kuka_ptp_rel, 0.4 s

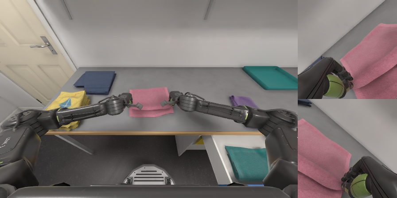R joints 65 47 -85 117 22 -69 77, 509 -144 848, 20 2 -98, 98 7 20, 0, tips 15 37 124, 21 50 126, 4 50 126, -12 47 122, -27 49 109. L joints 61 43 -82 119 19 -76 78, 492 119 850, 20 -2 -98, -98 6 -20, 0, tips 16 -41 124, 22 -55 127, 6 -41 121, -13 -47 122, -28 -49 109. Torso joints 388. Base. Head 0 49. Camera 101 0 1354, 66 0 -75, 0 -100 0

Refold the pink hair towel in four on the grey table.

R: PTP_REL {A1 -2.06, A2 0.25, A3 -0.66, A4 1.06, A5 -2.01, A6 -0.32, A7 1.35}
L: PTP_REL {A1 -2.16, A2 0.27, A3 -0.77, A4 0.79, A5 -2.10, A6 -0.06, A7 1.15}
